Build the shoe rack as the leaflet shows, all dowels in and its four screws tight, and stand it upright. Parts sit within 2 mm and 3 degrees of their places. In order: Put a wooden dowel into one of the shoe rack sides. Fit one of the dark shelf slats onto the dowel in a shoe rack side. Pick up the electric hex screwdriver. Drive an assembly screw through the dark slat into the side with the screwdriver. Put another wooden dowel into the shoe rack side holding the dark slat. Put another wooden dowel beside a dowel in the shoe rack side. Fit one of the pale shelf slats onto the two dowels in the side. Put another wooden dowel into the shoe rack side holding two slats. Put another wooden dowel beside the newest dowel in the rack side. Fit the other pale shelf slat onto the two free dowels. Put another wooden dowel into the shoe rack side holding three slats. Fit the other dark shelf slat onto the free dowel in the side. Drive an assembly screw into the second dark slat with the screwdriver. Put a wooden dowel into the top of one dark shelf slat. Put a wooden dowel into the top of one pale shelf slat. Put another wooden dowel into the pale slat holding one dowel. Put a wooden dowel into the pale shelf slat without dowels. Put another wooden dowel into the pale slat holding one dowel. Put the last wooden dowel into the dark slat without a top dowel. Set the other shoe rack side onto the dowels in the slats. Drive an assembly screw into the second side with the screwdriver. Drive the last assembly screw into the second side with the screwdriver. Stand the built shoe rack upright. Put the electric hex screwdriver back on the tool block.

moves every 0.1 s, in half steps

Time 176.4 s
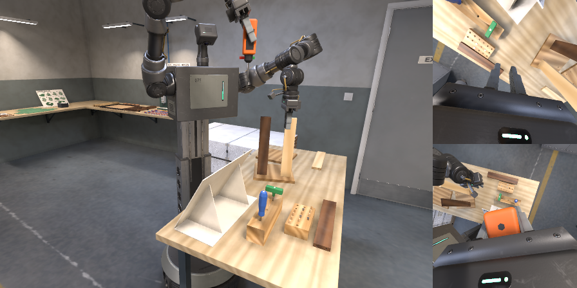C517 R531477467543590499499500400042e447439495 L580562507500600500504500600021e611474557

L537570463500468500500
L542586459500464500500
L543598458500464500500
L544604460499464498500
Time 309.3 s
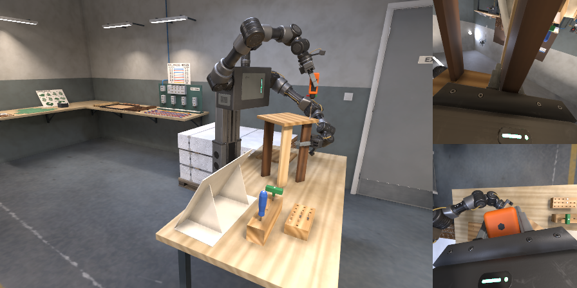C517 R632519573543589487471500404042e543456563 L613597566411499455545500411017e667566660

R497524499
R497524497502502504500
R497524497
R497524497
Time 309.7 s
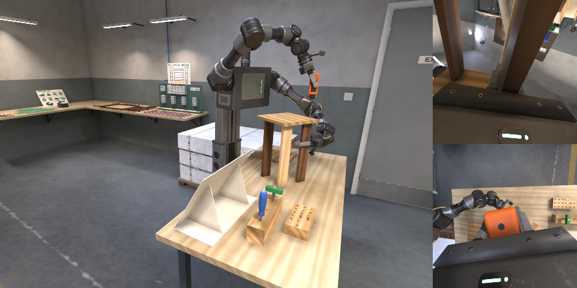C517 R631520574544589487471500404042e543457563 L613597566410499456544500410017e667566660

R498524496
R498524496
R497524497
R497524499
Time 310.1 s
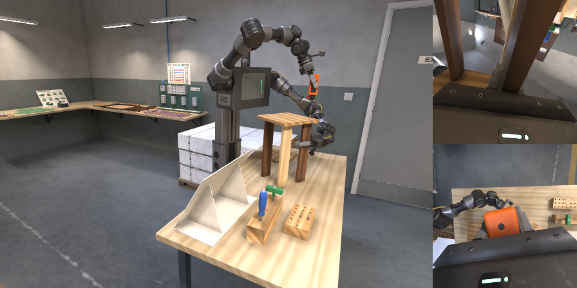C517 R631521574544589487472500404042e543457562 L613597566410499456544500410017e667566660

R497524499
R498524496
R498524496
R498524496
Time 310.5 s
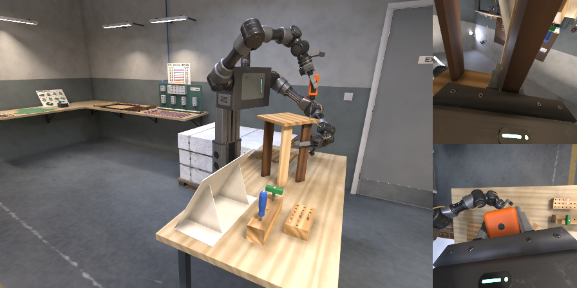C517 R632521574544589487472500404042e543457562 L613597566410499456544500410017e667566660

R497524497 L494504500
R497524497
R497526497
hold
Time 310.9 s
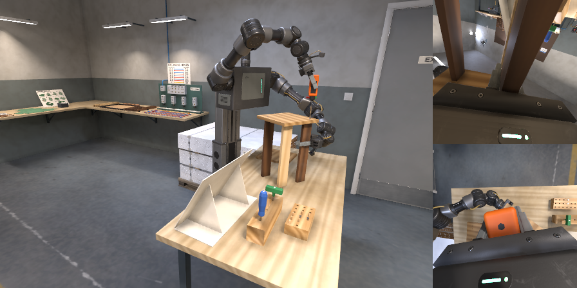C517 R631522574544589487472500404042e543458562 L613597567410499456544500410017e667565660

R498526496
R498526496e510504503
hold
R497526497
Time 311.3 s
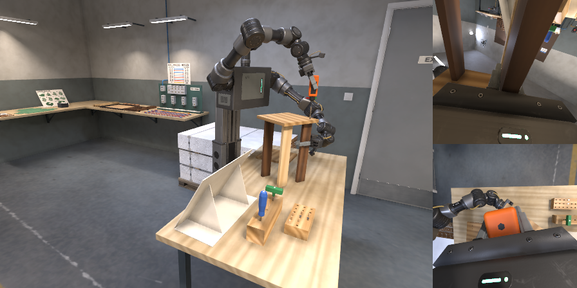C517 R631522574544589487472500404042e543457562 L613597567410499456544500410017e667565660

R497526497
R497526497
R498526496
R498526496
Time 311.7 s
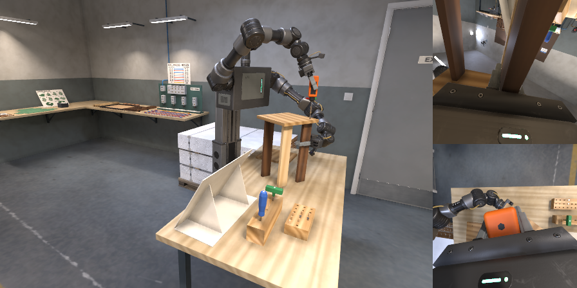C517 R631523574544589487473500404042e543458562 L613597567410499457543500410017e667565659

R498526496
R497526497
R498528496
hold
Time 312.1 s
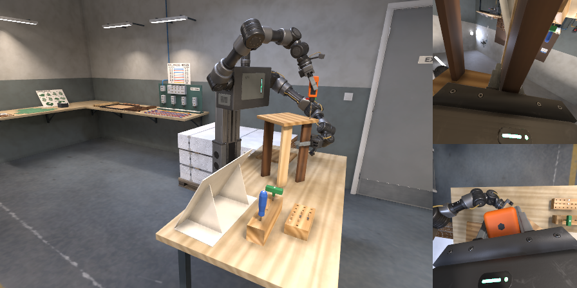C517 R631524574544589487473500404042e543458562 L613597567410499457543500410017e667565659

R498528496
hold
R498528496
R498528496
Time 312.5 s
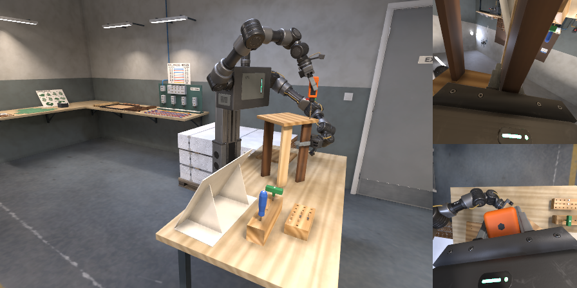C517 R631524574544589487473500404042e543458561 L613597567410499457543500410017e667565659

R498528496
R498530496
hold
R498530496
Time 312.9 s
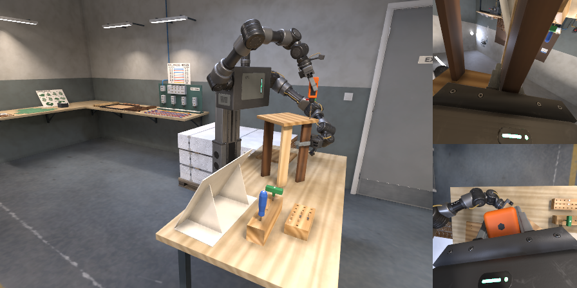C517 R631525574544589487473500404042e543459561 L613597567410499457543500410017e667565659

hold
hold
R498528496
R498528496
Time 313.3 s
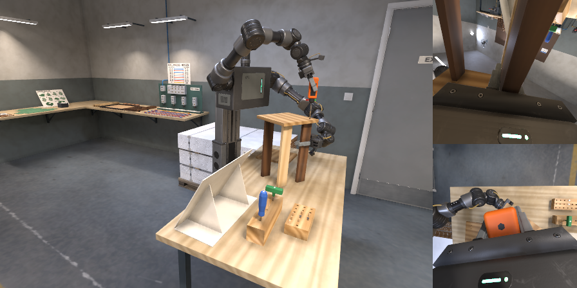C517 R631525574544589487474499404042e543459561 L613597567410499457543500410017e667565659

hold
hold
R498528496
hold
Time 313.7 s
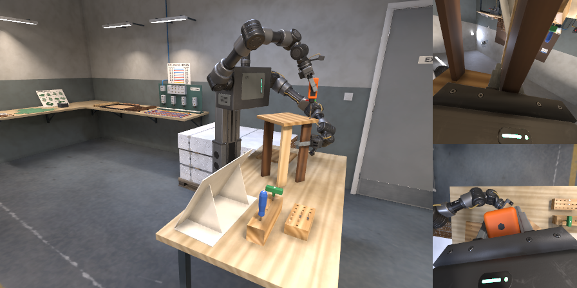C517 R631525574544589488474499403042e543459561 L613597567410499457543500410017e667565659

hold
hold
L497504499501494497500
hold
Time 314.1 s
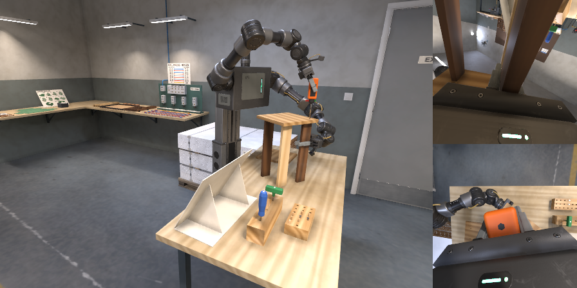C517 R631526574544589488474499403042e544459561 L613597567410499457543500410017e667565659

hold
hold
hold
R498516496
R498508496
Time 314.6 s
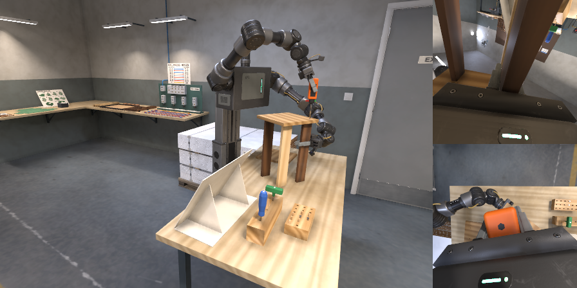C517 R631526574544589488475499403042e543459561 L613597567409499458542500409017e667565659

R498498496
R498484496 L497504499
R496460495
R492434490500514500500
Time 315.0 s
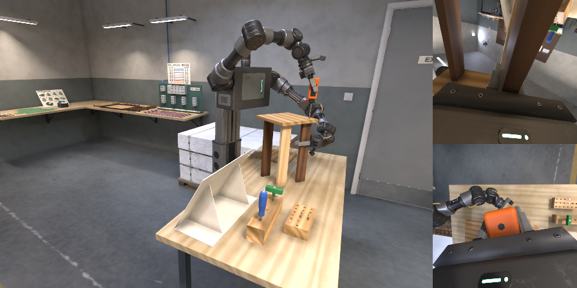C517 R631525573541590489474500403042e544459562 L612596566409500459541499409017e667564659

R482412473499516498500
R470412458499516498500e459458517
R461422442500514500500e457464511
R458420429500516500500e459464515 L494504500
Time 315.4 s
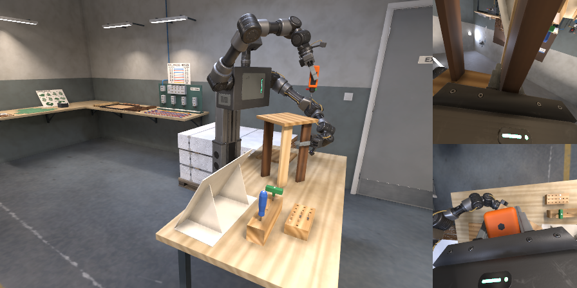C517 R627509565541590484464500407042e538451565 L613597567411499455545500411017e668566661

R456418425500518500500e459458526
R459416426498518501500e466458533
R459414431498518501500e474458541
R461416432498516501500e480464545
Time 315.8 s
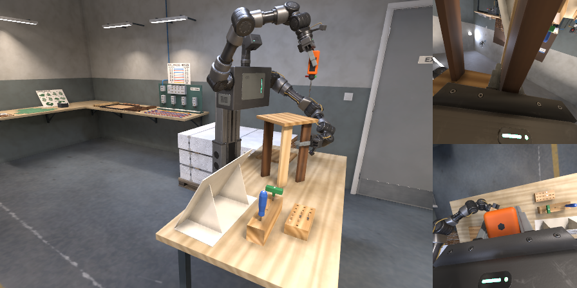C517 R619492550538590480453500412042e531443571 L613597567411499455545500411017e668566661

R463426437500514500500e493472540
R469438446500512500500e503482533
R477452460498510501500
R484464472497508499500
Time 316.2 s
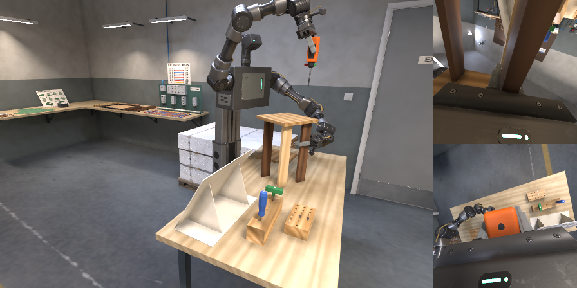C517 R613480540537590477446501416042e531439578 L613597567411499455545500411017e668566661

R489476483
R491486489500504500500
hold
hold
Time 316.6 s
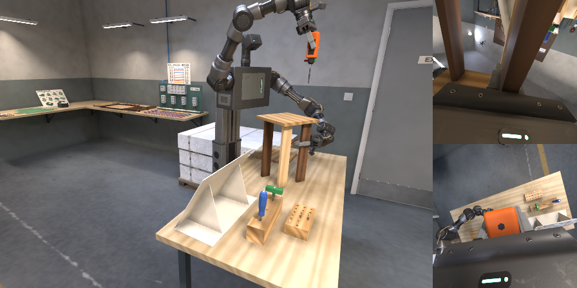C517 R611476537536590475443500418042e532438580 L613597567411499455545500411017e668566661

hold
hold
R497498499
L492502501
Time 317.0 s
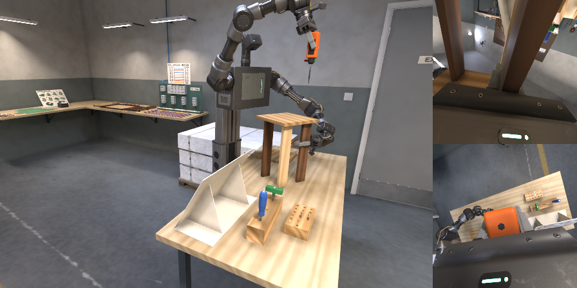C517 R611476537536590475443500418042e532438580 L613597567411499455545500411017e668566661

L488500503500500496500
L481492508497500493500
L472484511495502489500
L461474520491504484500
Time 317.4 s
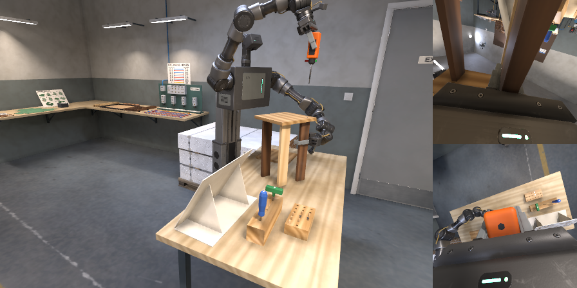C517 R611476536536590475443500418042e533438580 L611595568411502455545497411017e669565662

L449464528489504479500
L436456535488506477500
L427454539487508479500
L422452543487510479500
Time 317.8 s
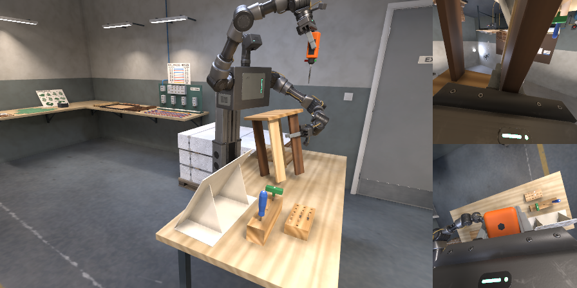C517 R611476537536590475443500418042e532438580 L599587574411514456541480411017e674562667

L416446548487510479500
L416442548486512477500
L424438546484516476500e512456478
L442440537481516475500e511446469
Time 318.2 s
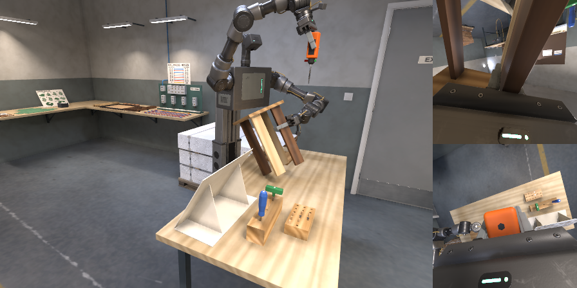C517 R611476536536590475443500418042e533438580 L583579582413529459528460413017e677555665

L458450530480516478500
L472462520479516476500
L482474514479518476500
L490482508479518476500
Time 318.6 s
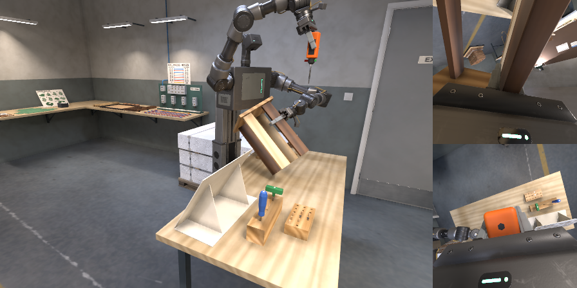C517 R611476536536590475443500418042e533438580 L578574586417540462509443419017e678545659

L496488506479518476500
L500494504478518477500
L500494506478520477500
L502494504476520479500
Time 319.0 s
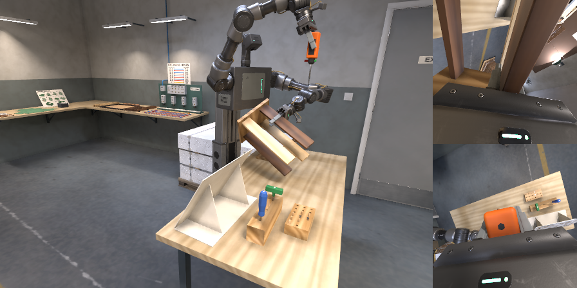C517 R611476536536590475443500418042e533438580 L578574586422551465482427434017e678537655

L503494503475520480500
L502496506475522480500e501470491
L502492504475522480500
L502492504473522481500
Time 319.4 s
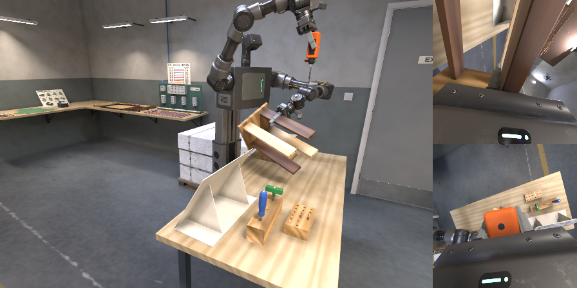C517 R611476536536590475443500418042e533438580 L578574586424555465463420453017e677532652

L502494504471522482500
L502492504469522482500
L500490504470524484500
L500492504469524487500
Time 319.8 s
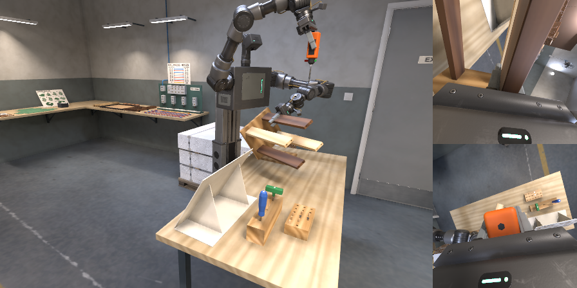C517 R611476536536590475443500418042e533438580 L578574586426557465445418484017e677529652

L501492502466522486500
L501492502464520487500e504494505
L500490504463522489500e505494507
L500490504464522491500
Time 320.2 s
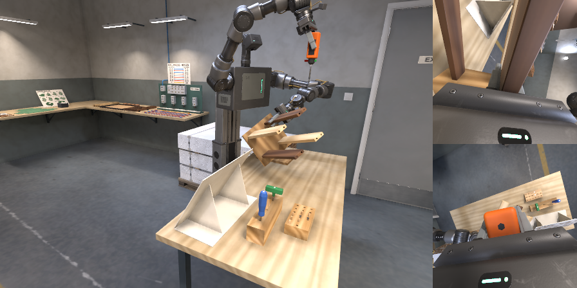C517 R611476536536590475443500418042e533438580 L578574586424553462438423515017e678530653

L502488504464520491500
L498490486468514491500
L492490454476510495500
L485494422486506497500
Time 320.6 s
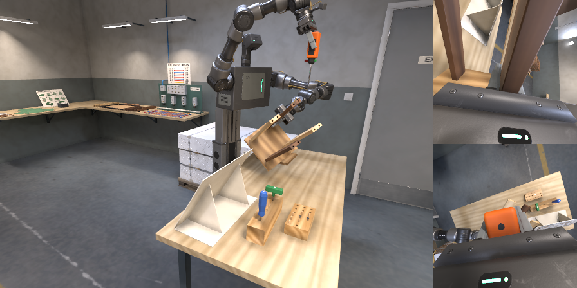C517 R611476537536590475443500418042e533438580 L577574580422549462439430536017e677532652

L482496404488502498500
L487508425484502498500
L495524476472506496500
L502538525464510495500
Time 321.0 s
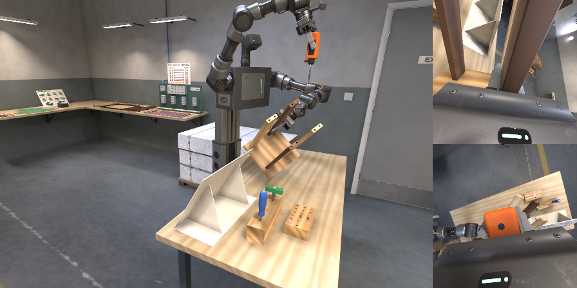C517 R610477535536590476443500418042e532438580 L574577567421546460440434545017e670535644

L505542550462512496500
L509542559465514499500
L511550569465516499500
L510554578465514499500e523554566
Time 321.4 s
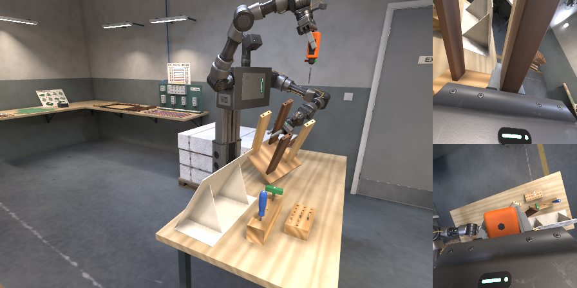C517 R611476537536590475443500418042e533438580 L576588578417536458445447564017e674547654

L513554583465512499500e524550574
L516550586464512502500e521550578
L519552589460510503500e516552582
L520554585460508503500
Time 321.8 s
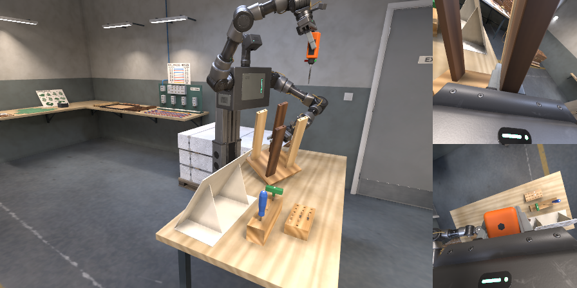C517 R611476536536590475443500418042e533438580 L580600594413524457451463579017e678558670

L518554575461508501500
L514552561468506500500
L510552552470504500500
L509548544474502500500
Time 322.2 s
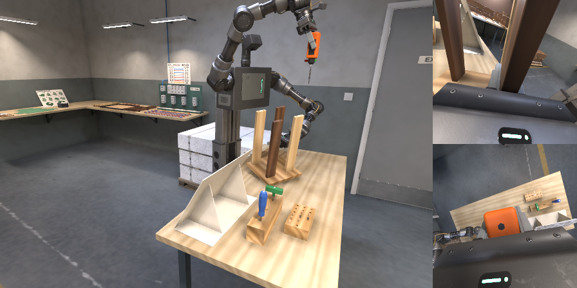C517 R611476536536590475443500418042e533438580 L583613608411509456455484588017e677567682

L507546538476502499500
L504542531480502499500
L504538526482500499500
L501530519488500498500
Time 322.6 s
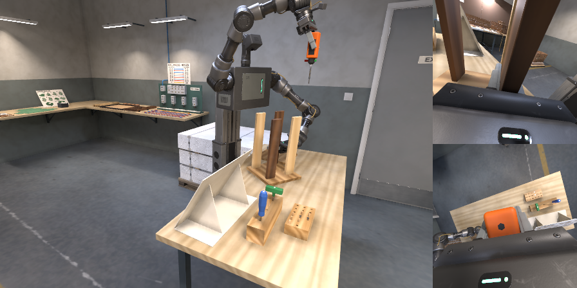C517 R611476537536590475443500418042e533438580 L585621614410501456456496590017e674574687

L502522514492500497500
L500516511495500498500
L503510507497500499500
L502508504500498500527
